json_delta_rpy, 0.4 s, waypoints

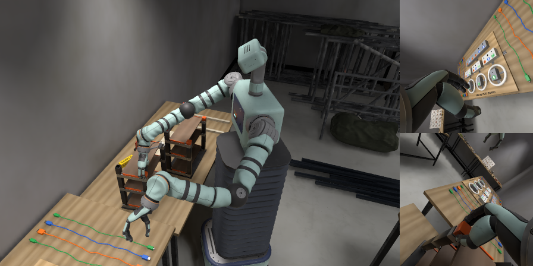R 556 80 285, -1 0 -100, 37 93 0, 20, tips 12 22 104, 17 54 105, 4 55 104. L 565 543 432, -5 45 -89, -99 -13 -2, 44, tips 13 -11 105, 18 -67 105, 4 -67 105. Base. Camera 461 1196 1336, -13 -80 -59, -99 15 1

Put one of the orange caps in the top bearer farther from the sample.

{"right": {"position": {"x": -0.5, "y": -0.2, "z": -7.8}, "grip": 0.07, "thumb": {"thumb_x": 1.8, "thumb_y": 14.7, "thumb_z": -4.4}, "index": {"index_x": -0.4, "index_y": -10.2, "index_z": -3.2}, "middle": {"middle_x": 0.1, "middle_y": -4.9, "middle_z": -2.1}}, "left": {"thumb": {"thumb_x": -0.1, "thumb_y": -0.5, "thumb_z": 0.0}, "index": {"index_x": -0.1, "index_y": 0.2, "index_z": 0.0}, "middle": {"middle_x": 0.0, "middle_y": 0.2, "middle_z": -0.1}}, "base": {"forward": 0.0, "left": 0.1, "turn_left": 0.0}}
